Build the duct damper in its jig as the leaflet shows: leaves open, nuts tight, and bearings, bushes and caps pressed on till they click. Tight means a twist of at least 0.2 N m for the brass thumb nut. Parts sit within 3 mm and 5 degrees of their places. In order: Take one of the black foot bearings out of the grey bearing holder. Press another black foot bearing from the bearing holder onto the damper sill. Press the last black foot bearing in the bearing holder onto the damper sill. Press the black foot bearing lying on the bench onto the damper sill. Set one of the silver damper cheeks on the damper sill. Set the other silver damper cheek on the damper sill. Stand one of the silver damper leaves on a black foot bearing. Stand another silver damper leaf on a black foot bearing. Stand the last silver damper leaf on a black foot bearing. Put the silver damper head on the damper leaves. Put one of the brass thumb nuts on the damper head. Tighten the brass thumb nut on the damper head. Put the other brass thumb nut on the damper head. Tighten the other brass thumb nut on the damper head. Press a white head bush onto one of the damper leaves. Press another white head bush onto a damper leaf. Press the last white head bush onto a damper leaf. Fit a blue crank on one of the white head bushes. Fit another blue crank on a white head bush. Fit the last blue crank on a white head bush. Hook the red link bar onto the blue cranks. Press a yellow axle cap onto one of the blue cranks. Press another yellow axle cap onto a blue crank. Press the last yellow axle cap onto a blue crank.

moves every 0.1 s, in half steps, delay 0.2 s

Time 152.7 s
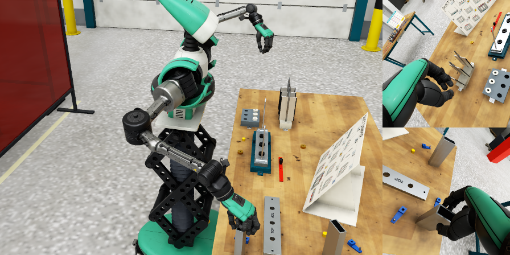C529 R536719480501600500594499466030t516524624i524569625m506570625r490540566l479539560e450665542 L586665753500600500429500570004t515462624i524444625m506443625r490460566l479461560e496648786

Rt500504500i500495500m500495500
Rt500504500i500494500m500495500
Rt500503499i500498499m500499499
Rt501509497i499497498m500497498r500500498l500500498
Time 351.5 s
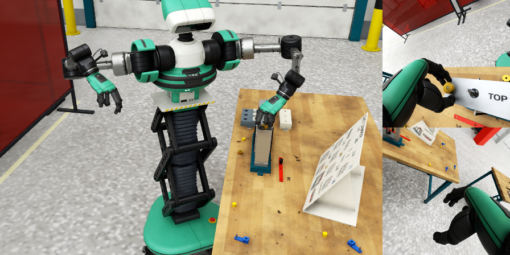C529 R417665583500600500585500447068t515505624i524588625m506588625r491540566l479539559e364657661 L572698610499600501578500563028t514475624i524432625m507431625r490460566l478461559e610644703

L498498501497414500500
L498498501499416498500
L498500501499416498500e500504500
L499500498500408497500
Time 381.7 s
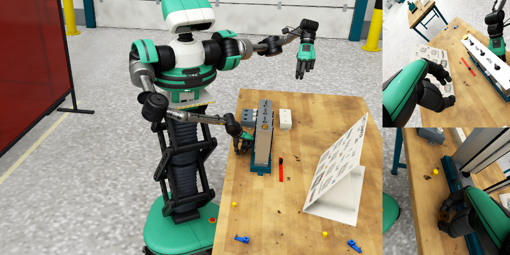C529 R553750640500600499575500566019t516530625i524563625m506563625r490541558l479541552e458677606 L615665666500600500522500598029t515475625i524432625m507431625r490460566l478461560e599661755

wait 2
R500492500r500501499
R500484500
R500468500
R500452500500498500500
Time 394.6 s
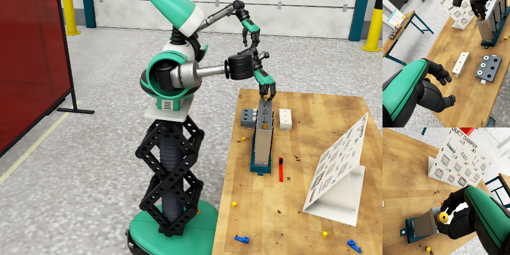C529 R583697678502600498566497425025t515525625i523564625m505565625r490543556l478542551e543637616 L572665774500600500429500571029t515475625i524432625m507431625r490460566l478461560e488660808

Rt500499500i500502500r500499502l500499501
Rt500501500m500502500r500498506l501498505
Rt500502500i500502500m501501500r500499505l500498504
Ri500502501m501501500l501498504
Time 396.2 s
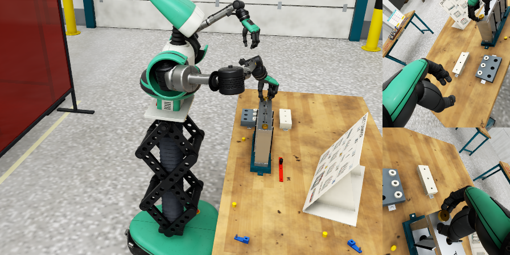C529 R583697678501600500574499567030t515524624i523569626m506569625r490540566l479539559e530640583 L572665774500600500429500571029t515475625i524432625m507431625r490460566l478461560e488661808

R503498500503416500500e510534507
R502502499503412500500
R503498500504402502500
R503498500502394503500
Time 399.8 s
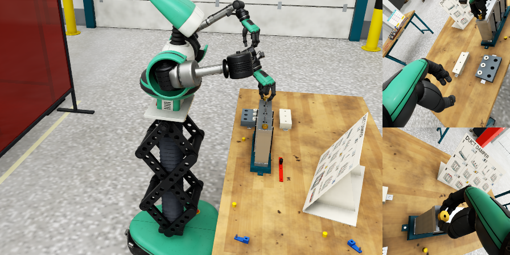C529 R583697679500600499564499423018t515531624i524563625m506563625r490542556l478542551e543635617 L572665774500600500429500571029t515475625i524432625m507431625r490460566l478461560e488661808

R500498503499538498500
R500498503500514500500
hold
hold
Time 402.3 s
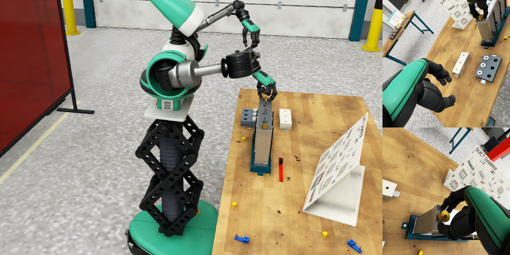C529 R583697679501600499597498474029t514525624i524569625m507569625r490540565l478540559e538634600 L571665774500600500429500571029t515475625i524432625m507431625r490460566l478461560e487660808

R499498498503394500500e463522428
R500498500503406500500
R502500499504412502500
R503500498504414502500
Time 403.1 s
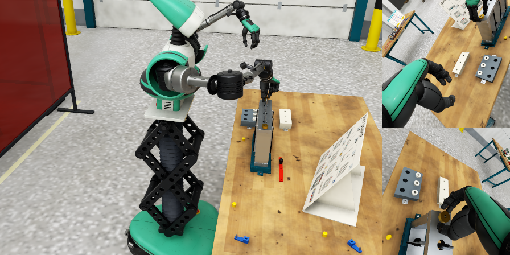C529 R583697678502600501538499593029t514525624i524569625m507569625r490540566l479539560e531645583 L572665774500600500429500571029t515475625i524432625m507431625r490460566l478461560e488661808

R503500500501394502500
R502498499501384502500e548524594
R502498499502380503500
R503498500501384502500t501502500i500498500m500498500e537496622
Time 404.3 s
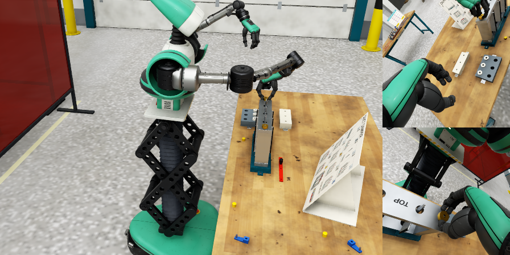C529 R583697678498600502405498532019t515531623i523565624m506565624r490540563l479539557e545653621 L572665774500600500429500571029t515475625i524432625m507431625r490460566l478461560e487660808

R499500498499580498500t502511497i499494498m500494498r500500497l500500498
R499502498499602498500m500495498r500501497l500500498e471504389
R497502500500612500500t502512497i499494499m500494498l500500498
R497502502502614499500r500501498l500501498e455488394
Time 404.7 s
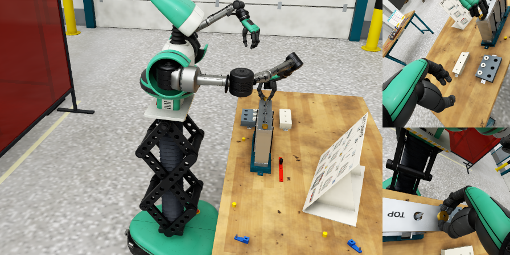C529 R583696678499600501429499570018t515531624i524565625m506564624r490540560l479539554e542653604 L572665774500600500429500571029t515475625i524432625m507431625r490460566l478461560e487660808

R497502502500614497500
R497502502500610497500e454442429
R500502503502600499500t502513496r499501499l500501499
R500504503502588499500e475428484
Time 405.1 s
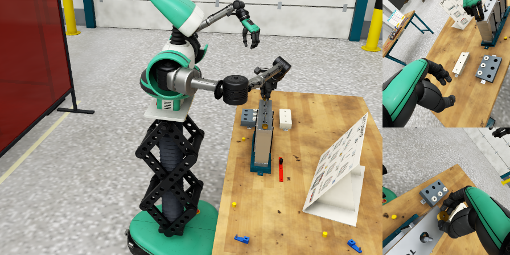C529 R583696678501600501513499599018t515531624i524564625m506563624r490541557l479540552e533646585 L571665774500600500429500571029t515475625i524432625m507431625r490460566l478461560e488660808

R500502503500582500500
R500502503500580500500t503514496r500502499e494448512
R500502503499580498500e507476520
R501502502498588497500
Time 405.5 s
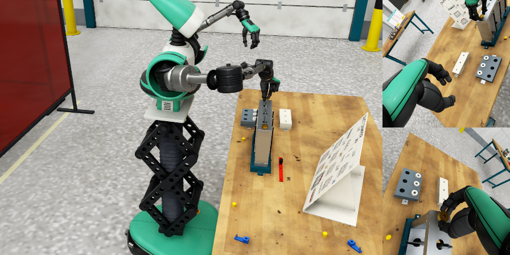C529 R583696678501600501563499578018t514531624i524563625m506563624r490542556l478541551e529633584 L571665774500600500429500571029t515475625i524432625m507431625r490460566l478461560e488661808

R502502503498600497500
R502502503497610500500
R502500503497614500500e539482596
R504500502496614498500
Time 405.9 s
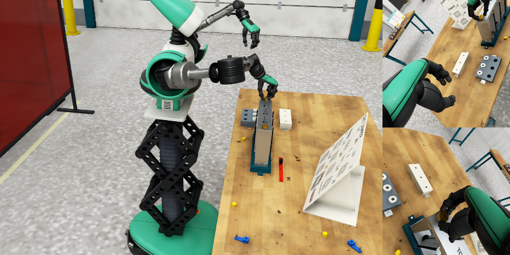C529 R583696678501600501599499511018t515531624i524564625m506563624r490543556l478541551e534630594 L571665774500600500429500571029t515475625i524432625m507431625r490460566l478461560e488660808

R504500502496612498500e532496609
R504500502496612498500
R504498502494614499500t504513496
R502498503496604501500e525562579
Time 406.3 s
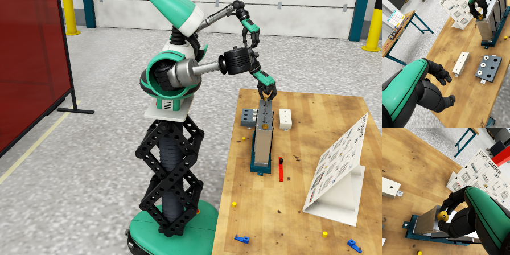C529 R583697678501600500582499442018t514531624i524563625m506563624r490543556l478541551e540629615 L571665774500600500429500571029t515475625i524432625m507431625r490460566l478461560e488660808

R502500503497584500500
R501500502497558500500
R501498502497528500500
hold
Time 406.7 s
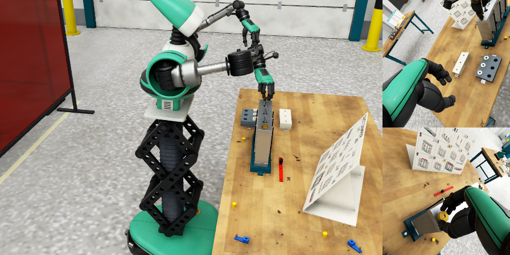C529 R583697679500600499526499404018t514531624i524564625m506564625r490543556l478541551e544639627 L572665774500600500429500571029t515475625i524432625m507431625r490460566l478461560e488660808

R501498502500500500500
hold
Rt502507498i499497499m500497499
Rt500501500i500499500m500499500
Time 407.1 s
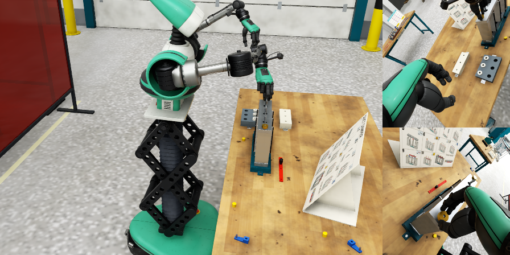C529 R583697679500600498519498402020t514530624i524565625m506565625r490543556l478541551e544639628 L571665774500600500429500571029t515475625i524432625m507431625r490460566l478461560e488660808

Rt500499500i500501500m500501500
Rt500498500i500501500m500501500
Rt500498500i500502500m500502500
Rt500498500i500503500m500502500
R500500500i500502500m500502500
Rm500502499
Rm500501499
Rt501498500r500499502l500499501
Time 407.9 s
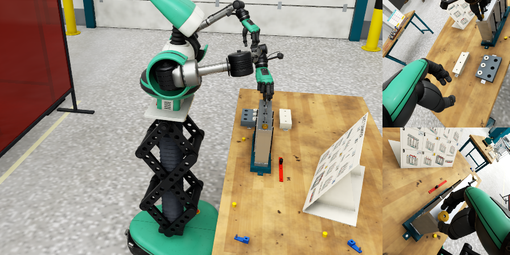C529 R583697679500600498520498402026t514528624i524568625m506569625r490543556l478541551e544639628 L572665774500600500429500571029t515475625i524432625m507431625r490460566l478461560e488660808

R500500500500488500500m500500501r500496504l501497503
R500500500500466500500r500499505l501498505
R499500498501438502500t500499501r500499503e493472458
R499498496501410502500r500501504e484448439
R499500496501394502500t500499500l500500502
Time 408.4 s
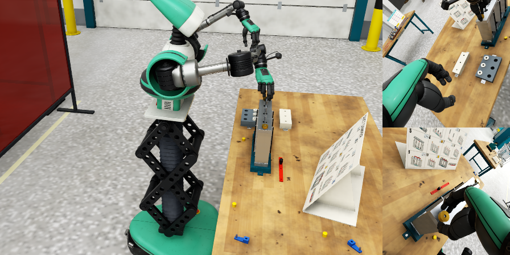C529 R583697679500600498536498407028t515526624i524568625m506569626r490541560l479539555e543636624 L572665774500600500429500571029t515475625i524432625m507431625r490460566l478461560e488660808

R498500497503390500500r500500503
R497500500503390500500l500500502
R499500498501388502500r500500502e466502395
R499500498501388502500r500499501l500500502
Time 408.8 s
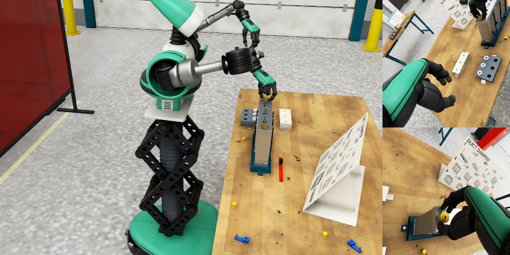C529 R583697679502600498595498468029t515525624i524568625m506569626r490541564l478539558e539631605 L571665774500600500429500571029t515475625i524432625m507431625r490460566l478461560e488661808

R499500498504388502500r500499501
R499500498504394502500e465526426
R502500499504404502500
R502500499503412500500
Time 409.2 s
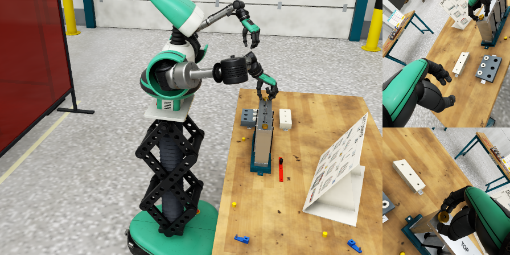C529 R583697678501600499592499539029t515525624i524568625m506569626r490540566l478539559e531635587 L571665774500600500429500571029t515475625i524432625m507431625r490460566l478461560e488660808

R502500499504416502500
R503500498504418502500e505540496 Le500502500
R503500498502416503500
R502500499502410503500
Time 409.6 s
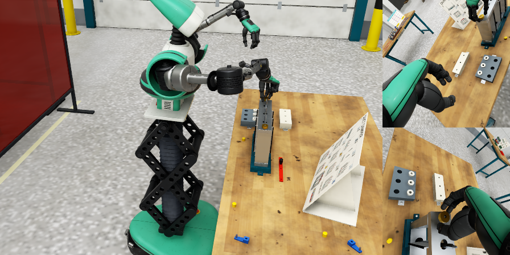C529 R583697678502600501550499587029t515525624i524568625m506569626r490540566l478539560e530642583 L571665774500600500429500571029t515475625i524432625m507431625r490460566l478461560e488661808

R500500500502402503500
R503500500501394502500e544536572
R503498500501390502500
R502498499501388502500e546510608
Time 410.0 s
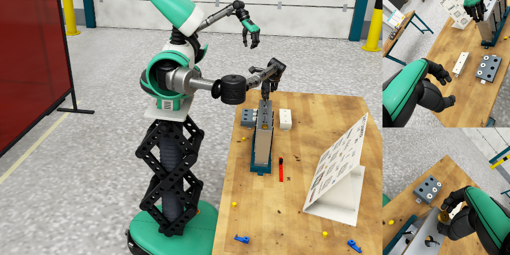C529 R583697678501600502484499599029t515525624i524568625m506569626r490540566l478539560e537651592 L571665774500600500429500571029t515475625i524432625m507431625r490460566l478461560e488661808

R502498499501388502500t500501500i500498500m500498500
R500498500500404503500t500506500i500495500m500494500
R500498500500426503500t500510500i500495500e515490589
R500498497498456501500t500504501i500494500m500494500
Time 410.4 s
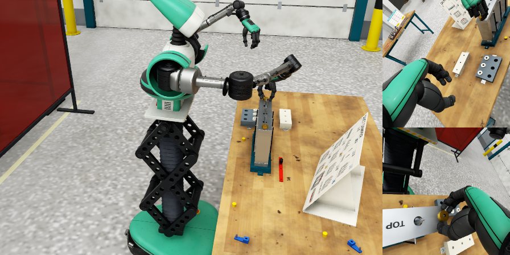C529 R583697678499600503418498557027t515525624i524567626m506568626r490540566l478539560e544653614 L572665774500600500429500571029t515475625i524432625m507431625r490460566l478461560e488661808

R500498497497482500500t500499500i500498500m500498499
Rt500504498i499496498m500495497r500500499l501500499
R500500497497502500500t501511496i499494498m500493497r500500497l501500497
R500500497497520500500t501513496i499493498m500492497
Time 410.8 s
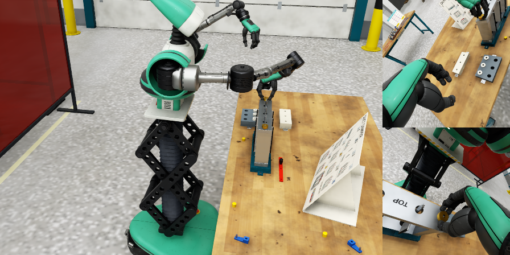C529 R583697678498600502405498532020t515529625i524564626m506564626r490540566l478539559e545652621 L571665774500600500429500571029t515475625i524432625m507431625r490460566l478461560e488661808

R500500497499546498500r500500497l501500497
R499502498499576498500r500500497l501501497e485506414
R499502498499600498500
R497502500500612500500r500500497l500500498e462498383
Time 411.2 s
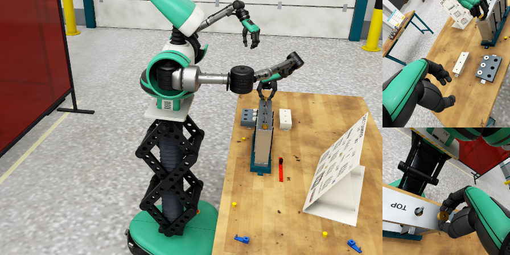C529 R583697678499600501415499552017t515531624i524563625m506564625r490540562l479539556e544653611 L572665774500600500429500571029t515475625i524432625m507431625r490460566l478461560e488661808

R497502500500614500500l500500498
R498504501500614500500r500501497e452472406
R497504502500614497500e453448425
R497504502502604499500l500501499e462432449
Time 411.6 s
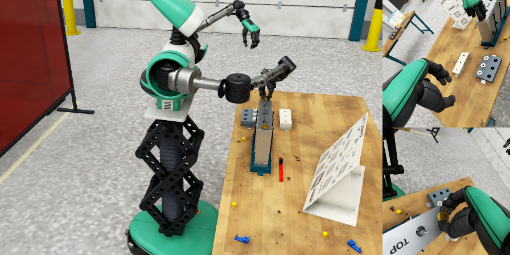C529 R583697678500600501478499598017t514531624i524562625m506563625r490540559l479540553e535650590 L572665774500600500429500571029t515475625i524432625m507431625r490460566l478461560e488661808

R498504501502590499500
R498504501500582500500t503513497i498496499r499501499l500501499
R498504501500580500500
R498504501500578500500e501470514
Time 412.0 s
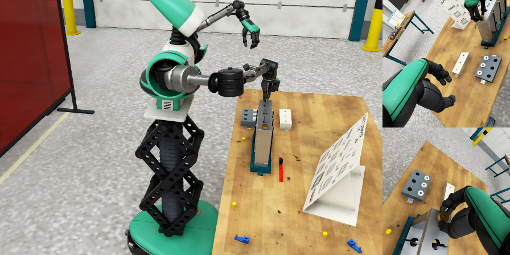C529 R583697678502600501547499588017t514530624i524562625m506563625r490541557l479541552e529635584 L571665774500600500429500571029t515475625i524432625m507431625r490460566l478461560e488661808

R498504501499580498500t503513496r500502499l500501499e515510516
R500504503499594498500e529518536
R501502502499608498500
R501502502499614498500
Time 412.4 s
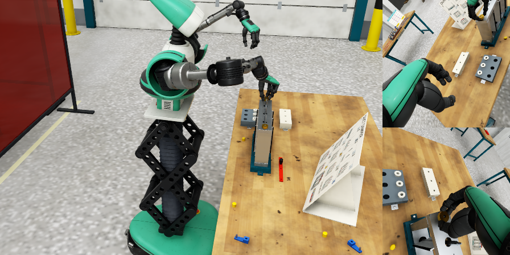C529 R583697678501600500588499547017t515531624i523563625m506563625r490543556l478542551e532634588 L571665774500600500429500571029t515475625i524432625m507431625r490460566l478461560e488661808

R500502503498614497500e541492597
R501502502498614497500e535492606
R501502502499614498500e527494610
R501502502497614500500
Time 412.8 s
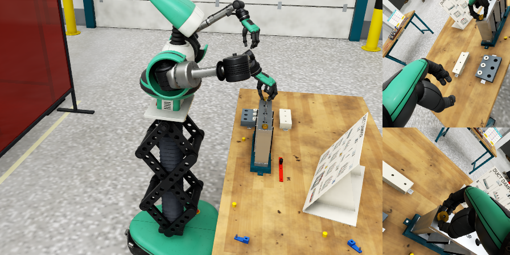C529 R583697678501600499595498468017t515531624i523563625m506563625r490543556l478542551e540632607 L571665774500600500429500571029t515475625i524432625m507431625r490460566l478461560e488661808

R501500502497610500500
R500502503497592500500e516548568
R500502503499570498500
R498502501499540498500
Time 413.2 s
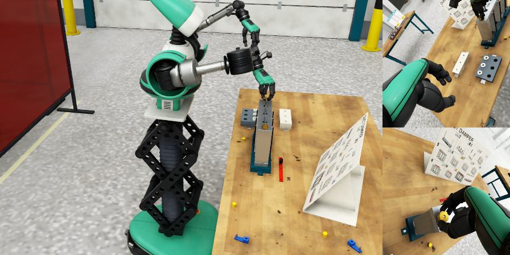C529 R583697679500600498543499410018t515531624i523563625m506563625r490543556l478542551e543637625 L571665774500600500429500571029t515475625i524432625m507431625r490460566l478461560e488661808

hold
hold
hold
Rt501509498m500495498
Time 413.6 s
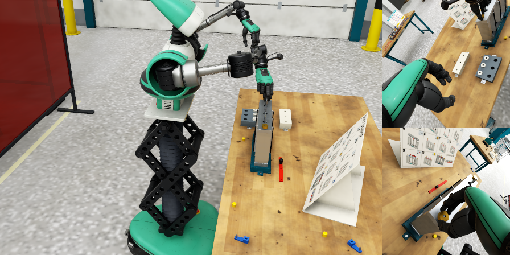C529 R583697679500600498520498402017t515531624i523563625m506564626r490543556l478542551e544640628 L572665774500600500429500571029t515475625i524432625m507431625r490460566l478461560e488661808

Rt500503499i500498499m500498499
Rt500499500i500501500m500501500
Rt500499500m500501500
Rt500498500i500502500m500502500
R500500500t500497500i500502500m500502500
Rt500497500i499503500m500503500
Ri499503500
Rm500502500r500499501l500499501
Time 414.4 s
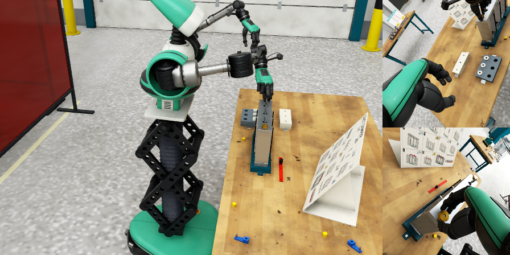C529 R582698679500600498520498402024t515528624i524566626m506567626r490543556l478542551e544640628 L572665774500600500429500571029t515475625i524432625m507431625r490460566l478461560e488661808

Ri500501500r500499502l501497503
R500500500500496500500t500499501r500498506l500499504
R500500500500476500500t500498501i501500500r500499504l500499503
R502500499501450502500r500497504l501499505
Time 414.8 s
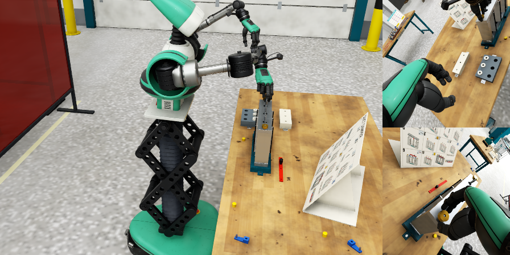C529 R582698679500600498520498402028t515526624i523569626m506569626r490542558l478540553e544640628 L572665774500600500429500571029t515475625i524432625m507431625r490460566l478461560e488661808

R500498497501420502500m500499500r500498504l501499504e487450450
R498498497503400500500l501500504e478436431
R498498497503390500500e478468411
R499498498501388502500r500501501l500500501
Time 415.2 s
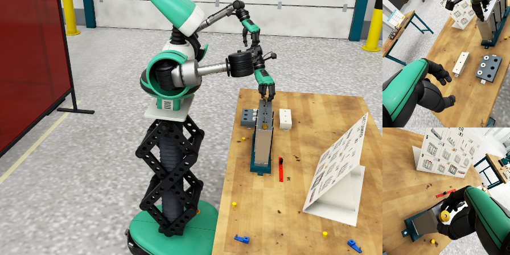C529 R583698679501600498561498421029t515525625i524569626m506569626r490539564l479539558e542632618 L572665774500600500429500571029t515475625i524432625m507431625r490460566l478461560e488661808

R499500498501388502500r500501501
R499500498503390500500r500501501e463508398
R499500498504388502500
R500500500504390502500
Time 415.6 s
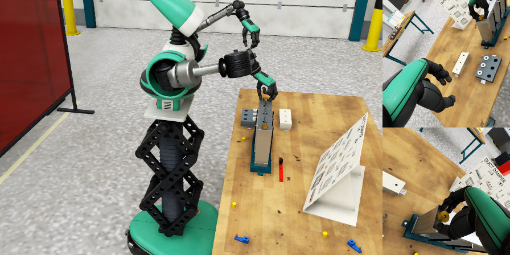C529 R583697678501600498600499491029t515525625i524569626m506569626r490540565l479539559e536632597 L572665774500600500429500571029t515475625i524432625m507431625r490460566l478461560e488661808

R502500499503400500500e471526442
R503500498503412500500
R503500498504416502500
R502500499504418502500
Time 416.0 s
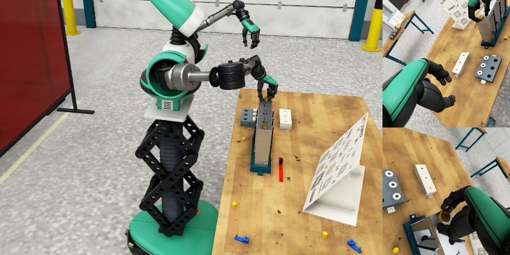C529 R583697678502600499578499563029t515525625i524569626m506569626r490540566l479539559e530637584 L571665774500600500429500571029t515475625i524432625m507431625r490460566l478461560e488660808

R503500498504420502500e511540504
R503500498502416503500
R503498500501406502500
R502498499501398502500
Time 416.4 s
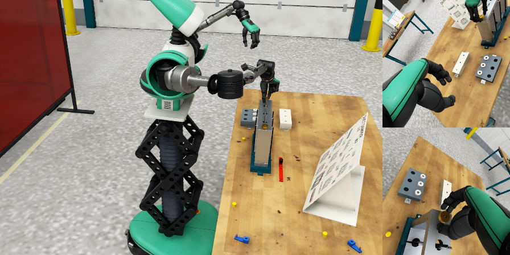C529 R583697678502600501529498596029t515525625i524569626m506569626r490540566l479539559e532645584 L571665774500600500429500571029t515475625i524432625m507431625r490460566l478461560e488661808

R502498499501392502500e547532582
R503500500501388502500
R503500500500386503500e539504616
R502498499500394503500t500506500i500495500m500495500
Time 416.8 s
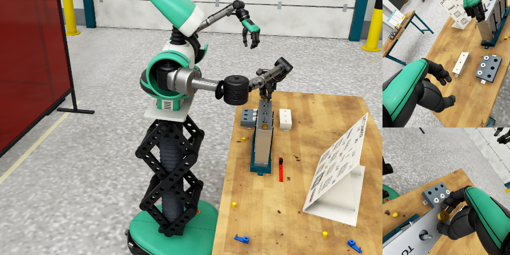C529 R583697678501600502455499589029t515525625i524569626m506568626r490540566l479539559e540653600 L572665774500600500429500571029t515475625i524432625m507431625r490460566l478461560e488661808

R502496499500414503500i500494500m500494500
R500498500498440501500t500506500i500494500m500497500
R500498497497470500500t500505500i500499500m500500499
Rt500505499i499497499m500496499
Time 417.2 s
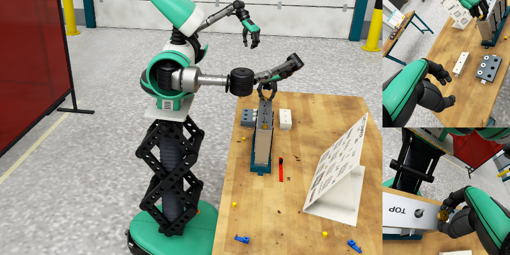C529 R583697678498600503408497540021t515529625i524565626m506565626r490540566l479539559e545653620 L572665774500600500429500571029t515475625i524432625m507431625r490460566l478461560e488661808

Rt501510497i499494498m500493498r500500498l500501498
R500500497497510500500t501512496i499492498m500491497r500500497l501500497
R499500498497534500500t501513496i499492498r500500497l501501497e498498464
R499502498499560498500t501513496m500491497r500500497l501501498
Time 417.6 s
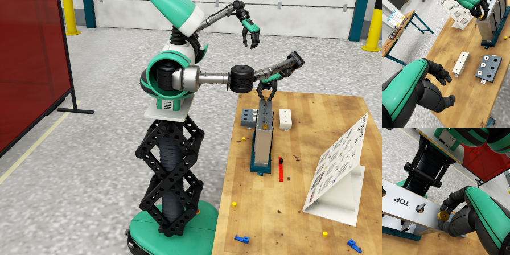C529 R583697678498600502406498533018t515531625i524564626m506565626r490540565l478539558e545653621 L572665774500600500429500571029t515475625i524432625m507431625r490460566l478461560e488661808

R499502498500588497500m500491497r500500497l500500498e480504400
R500502500502606499500r500500497l500500498
R498502501500614500500e457492387
R498504501500616500500r500501497l500501498
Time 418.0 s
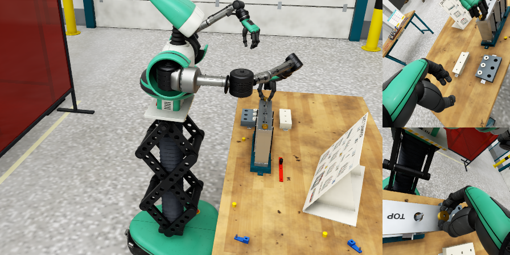C529 R583697678500600501433499574018t515531624i524563626m506565626r490540561l479540555e541653602 L572665774500600500429500571029t515475625i524432625m507431625r490460566l478461560e488660808

R500504503499616498500e453464415
R500502503502610499500e458434441
R501502502502596499500i499495498m499493497r499501498l500501498 Le500498500
R501502502502584499500e477426490
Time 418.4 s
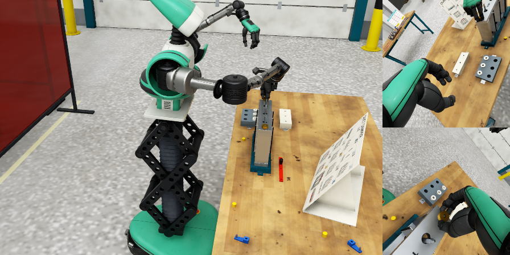C529 R583697678501600500509500600018t515530625i524562625m507563625r490541558l479541553e532645585 L571665774500600500429500571029t515475625i524432625m507431625r490460566l478461560e488660808

R501504502502578499500
R501502502499578498500t502516495i499496499m500494498r500502499e495448516
R501502502499578498500e508492514
R503502500499586498500e524522525
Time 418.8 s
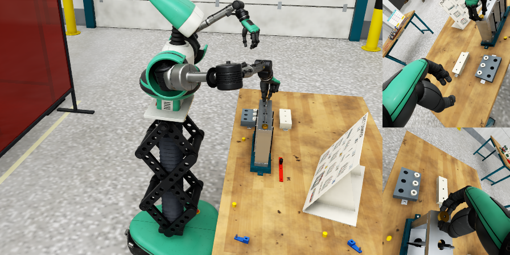C529 R583697678501600501565498576018t515530625i524562625m506563625r490542556l478542551e529631585 L571665774500600500429500571029t515475625i524432625m507431625r490460566l478461560e488661808

R503502500499600498500
R504502502499610498500
R504500502496614498500
R506500501496614498500e539494606
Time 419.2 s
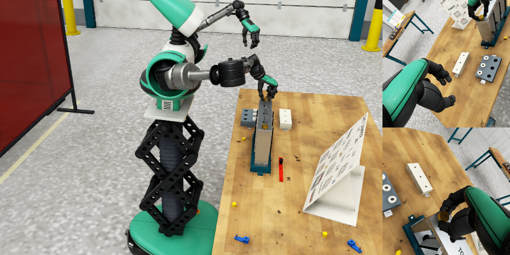C529 R583697678501600501598499519018t515530624i524562625m506563625r490543556l478542551e535633594 L571665774500600500429500571029t515475625i524432625m507431625r490460566l478461560e488661808

R504500499496614498500e531492607
R503500500497614500500e523498603
R503500500497614500500
R503498500497602500500e519550576
